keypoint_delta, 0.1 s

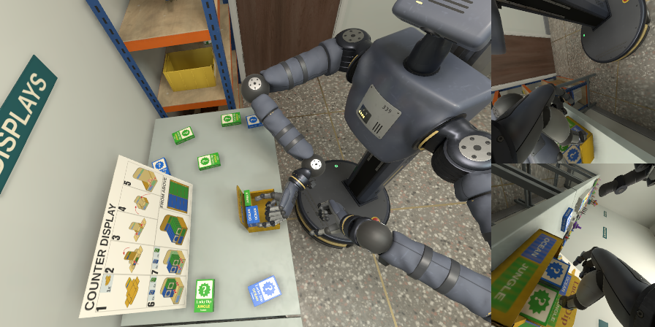R -33 726 234, -96 28 -8, 8 -1 -100, 48, tips 15 4 124, 15 90 125, 6 44 74, -10 40 66, -22 39 59. L 145 759 202, -70 71 3, -40 -36 -84, 43, tips 15 -7 124, 15 -86 126, 6 -43 74, -10 -40 66, -22 -39 59. Base. Camera 829, -9 87 49, 99 11 0

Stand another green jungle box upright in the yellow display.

R501464504513519529497519520t500499500i500500500m500500500r500500500l500500500 L500500500502501504498498496t500500500i500499500m500500500r500500500l500500500 B500500500
